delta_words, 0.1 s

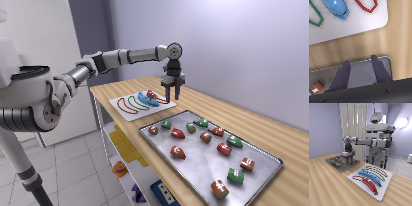R 83 294 659, -1 100 1, 83 0 55, 44. Base. Camera 379, -1 43 90, 100 2 0

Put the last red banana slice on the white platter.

R right 25 near 46 tipaway 0 B500500500
